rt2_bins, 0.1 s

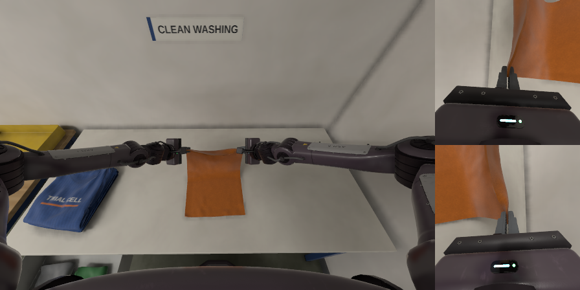R 629 -117 1017, 63 35 -70, 74 1 67, 4. L 627 144 1018, 60 -44 -67, -74 -1 -67, 3. Base. Head 0 50. Camera 137 0 1644, 64 0 -77, 0 -100 0

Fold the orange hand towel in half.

0 121 128 125 128 130 128 255 120 128 125 129 129 128 255 128 128 128 128 128
